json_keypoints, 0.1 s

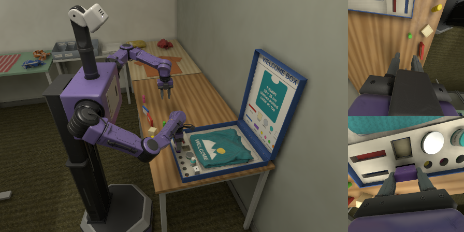R 446 72 68, 0 0 -100, 23 -97 0, 55. L 372 321 261, 0 0 -100, -99 -16 0, 33. Base. Camera 428 -966 1056, 0 80 -59, 100 0 0
{"right": {"points": [446.6, 71.7, 188.2, 437.7, 108.3, 68.2, 455.3, 35.0, 68.3]}, "left": {"points": [371.6, 321.0, 381.2, 345.2, 317.0, 261.2, 397.9, 325.8, 261.2]}, "base": [0.0, 0.0, 0.000]}

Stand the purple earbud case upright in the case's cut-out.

{"right": {"points": [446.7, 71.8, 178.1, 438.1, 107.0, 58.1, 455.0, 36.5, 58.1]}, "left": {"points": [371.5, 320.7, 381.3, 345.1, 316.8, 261.3, 397.9, 325.5, 261.3]}, "base": [0.1, 0.0, 0.000]}
